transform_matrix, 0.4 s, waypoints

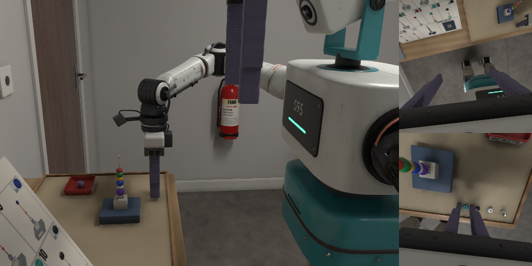R 425 -242 29, 0 0 -100, 7 -100 0, 23. L 278 126 370, 0 0 -100, 0 -100 0, 128. Base. Camera 361 628 453, -5 -95 -29, -100 5 2
right matrix: 0.998 0.070 0.001 0.425 0.070 -0.998 0.001 -0.242 0.001 -0.001 -1.000 0.029; gripper: 0.023
left matrix: 1.000 0.000 -0.001 0.278 0.000 -1.000 -0.001 0.126 -0.001 0.001 -1.000 0.370; gripper: 0.128
base: 0.000 0.000 0.000

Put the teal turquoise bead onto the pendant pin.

right matrix: 0.998 0.070 0.003 0.424 0.070 -0.998 0.001 -0.242 0.003 -0.001 -1.000 0.024; gripper: 0.012
